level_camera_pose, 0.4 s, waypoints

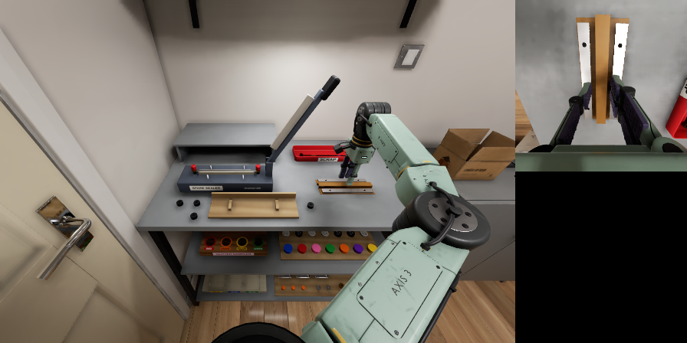R 339 459 542, 0 100 0, -1 0 100, 31. Base. Head 0 38. Camera 509, 0 62 78, 100 0 0
R585615385500600500499500600031 B500500500 E500500

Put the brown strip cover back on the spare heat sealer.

R585620386500600500500500600031
